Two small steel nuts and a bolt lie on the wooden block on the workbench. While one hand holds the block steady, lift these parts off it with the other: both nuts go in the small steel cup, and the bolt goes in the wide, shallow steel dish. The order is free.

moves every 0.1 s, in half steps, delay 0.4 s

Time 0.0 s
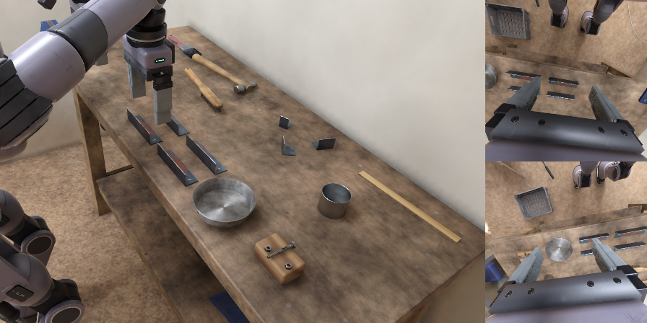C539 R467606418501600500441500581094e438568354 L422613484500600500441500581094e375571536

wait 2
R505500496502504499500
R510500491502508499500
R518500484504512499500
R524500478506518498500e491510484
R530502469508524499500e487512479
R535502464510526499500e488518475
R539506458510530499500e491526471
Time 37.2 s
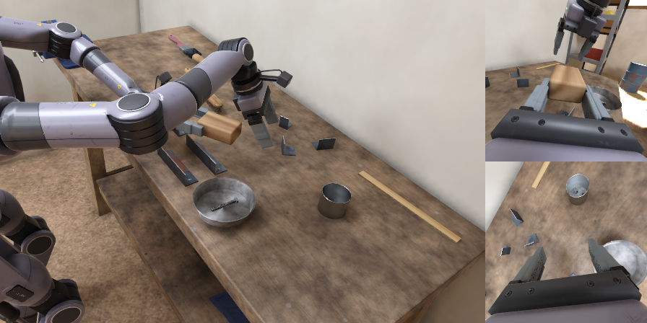C539 R528638455544590500479510403082e468597394 L495648471591501458458500409061e387627531

R490524507
R500518500
hold
R500500500
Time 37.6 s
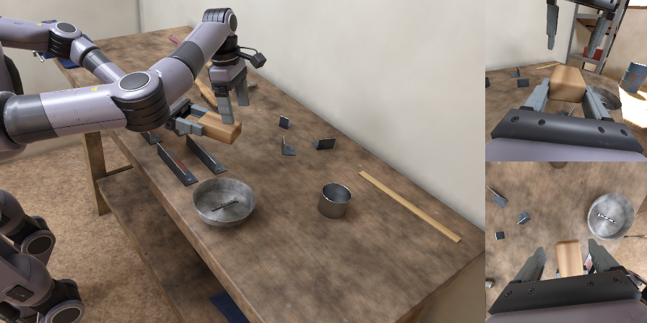C539 R509634464524597492460502408082e467594404 L495648471591501458458500409061e387627531

hold
hold
R502508499500500500494
R504520499
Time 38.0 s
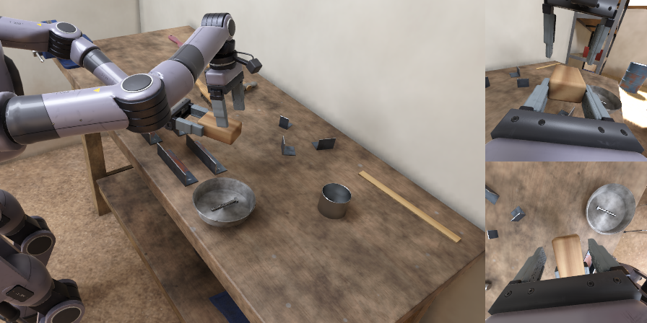C539 R507637465522597491458501409082e467595405 L495648471591501458458500409061e387626531

R508534498502500499500
R508542498
R506538498
R504526499
R502514499
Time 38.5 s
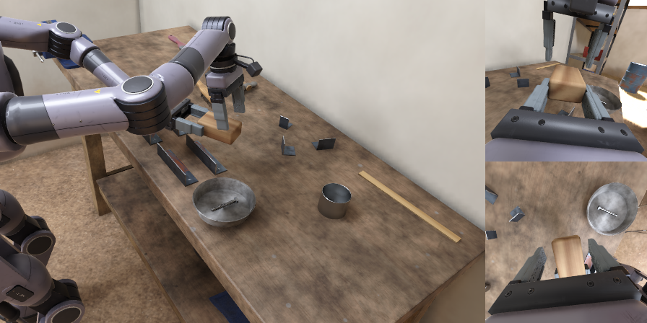C539 R508640465522597491458501409080e467596404 L495648471591501458458500409061e387627531

hold
hold
R500498500502500499460
R500498500502500499460
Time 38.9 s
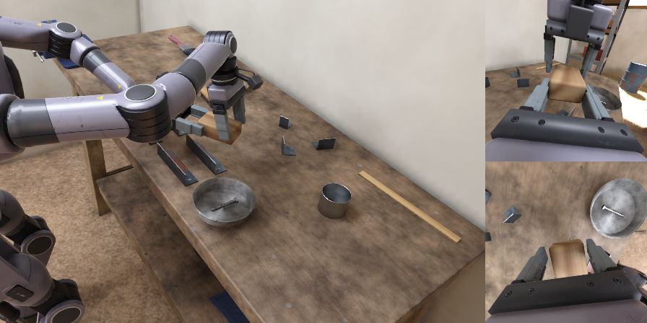C539 R509647464522597492458502409076e468600403 L495648471591501458458500409061e387627531

R500500500500500500460
R500500500
R500500500500498500460
R500500500500500500490
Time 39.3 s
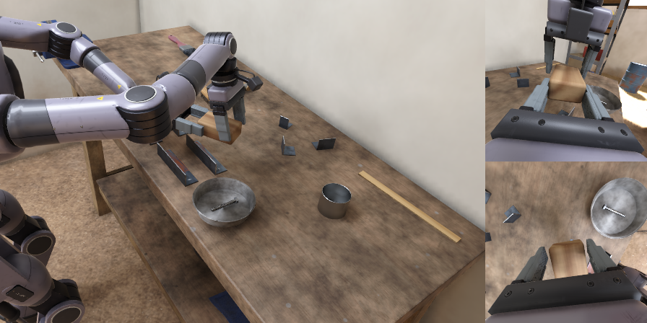C539 R509647464522597493458503409076e468600403 L495648471591501458458500409061e387627531

R500500500500500500490
R500500500500500500490
hold
hold
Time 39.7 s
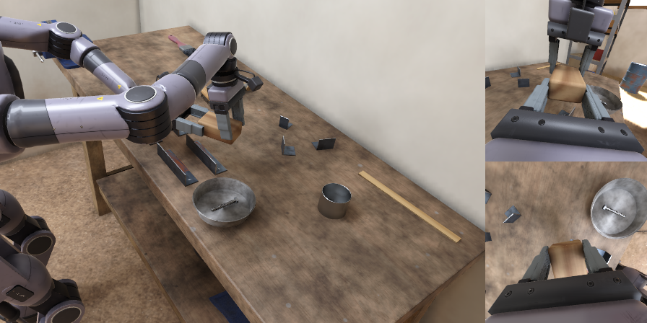C539 R509647464522597493459503409062e468600403 L495648471591501459459500409061e387626531

hold
hold
L499498498500502500529
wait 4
L498500501500500500500
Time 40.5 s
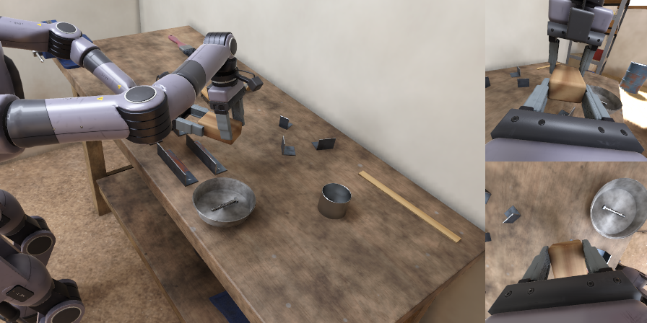C539 R509647464522597493458502409061e468600403 L495648471591501458458500409061e387626531

R505498496 L495502504
R518498492 L487500506
R534502476501502502500 L476500512
R551506454501504502500 L466500517
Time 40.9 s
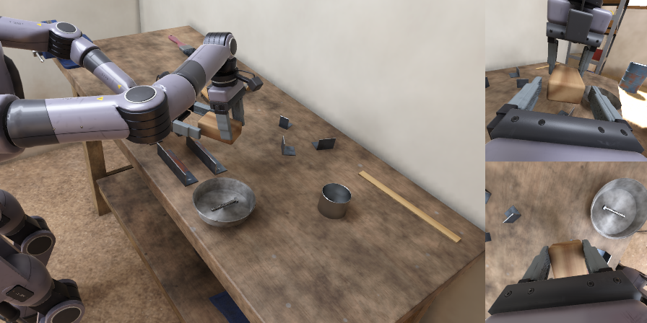C539 R509647464522597493459502409061e468600403 L495648471591501458458500409090e387626531

R557510427500510500500 L464502518e486482534
R549516404500516500500 L471500514e488484527
R540522390500520500500 L482498508
R537522385500520500500 L492500502
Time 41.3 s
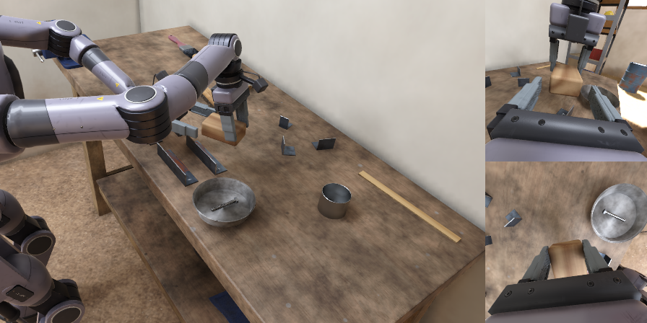C539 R513647462522597492458502409061e468600403 L492647472591500458458500409090e386626534

R535522388498520501500
R534522388499520503500
R533522387498522501500
R535522386500522500500 L500500500
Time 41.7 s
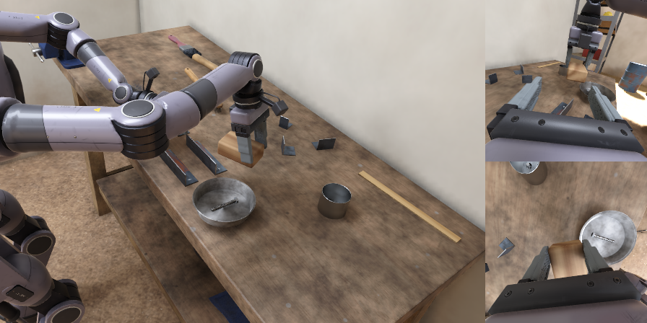C539 R524651443520597490449502414061e468602392 L486648475591501458458500409090e383623540

R535522388500520500500
R535522386500520500500
R532520389497520499500
R532520391497522499500
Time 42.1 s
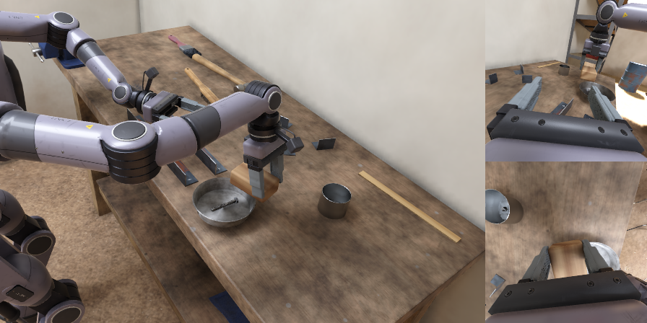C539 R531655419518597487436501423061e466605380 L486648475591501458458500409090e383623540

R528524409497518499500
R521534434499512498500
R511540463499506498500
R504542486
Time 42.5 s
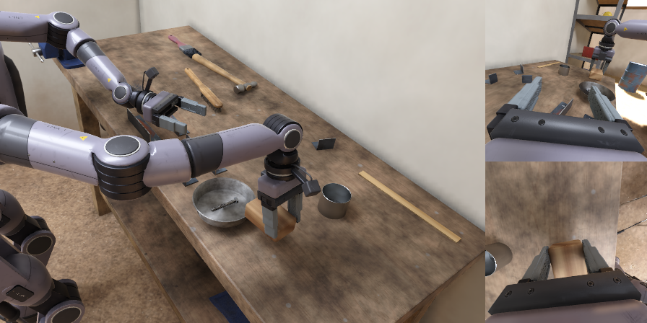C539 R539660395516597484425501433061e465607374 L486648475591501458458500409090e383623540

R501536497
R501526502
R500512500
R498504501
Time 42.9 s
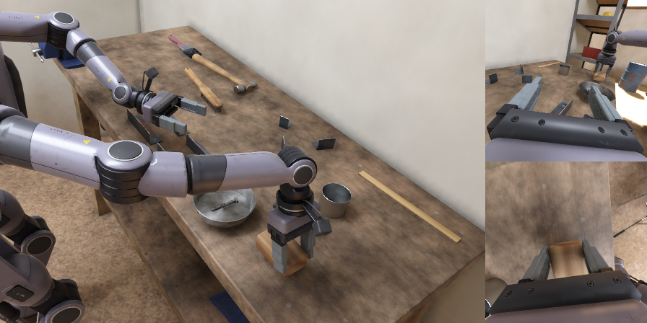C539 R544667380515597482419501441061e465611376 L486648475591501458458500409090e383623540

hold
R500502500499500503500
hold
hold
